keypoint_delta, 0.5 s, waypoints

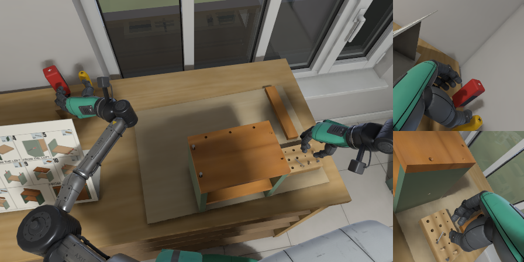R 340 702 341, 0 100 -1, -74 0 67, 16, tips 15 32 124, 24 63 126, 6 63 125, -9 40 66, -21 39 59. L -371 647 529, -45 24 86, 88 0 47, 54, tips 15 -12 124, 21 -81 126, 4 -82 126, -13 -82 122, -28 -84 110. Base. Camera 880, 1 87 50, 100 -1 0

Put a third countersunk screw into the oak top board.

R575588522497500503503500497t500500500r500500499l500500499 L500500500496500498504500502t500500500i500500500m500500500r500500500 B500500500
